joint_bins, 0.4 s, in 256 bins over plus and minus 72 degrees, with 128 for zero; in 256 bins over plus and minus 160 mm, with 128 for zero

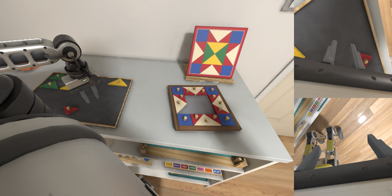R joints -7 107 35 132 -59 98 -130, 274 -297 1059, 0 0 -100, 0 -100 0, 110. L joints 90 115 -99 131 -96 83 -84, 222 442 875, 0 0 -100, -99 17 0, 29. Torso joints 370. Base. Head 39 47. Camera 102 50 1242, 53 43 -74, 63 -78 0

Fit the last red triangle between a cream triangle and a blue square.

128 128 128 128 128 128 128 255 125 154 126 118 128 123 80 68 128 128 128 128 128 128
